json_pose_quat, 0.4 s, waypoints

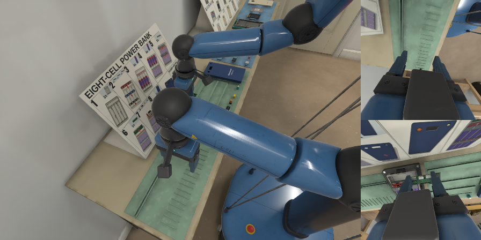R 508 -63 62, 1 -1 -100, 0 -100 1, 50. L 401 218 129, 0 0 -100, -100 1 0, 69. Base. Camera 270 422 626, 30 -53 -79, -91 -42 -7
{"right": {"position": [0.508, -0.063, 0.062], "rotation": [0.003, 1.000, 0.000, 0.003], "gripper": 0.050}, "left": {"position": [0.401, 0.218, 0.129], "rotation": [0.002, 0.705, -0.709, 0.001], "gripper": 0.069}, "base": [0.000, 0.000, 0.000]}

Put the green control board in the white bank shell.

{"right": {"position": [0.510, -0.002, 0.056], "rotation": [0.000, 1.000, 0.000, 0.003], "gripper": 0.040}}
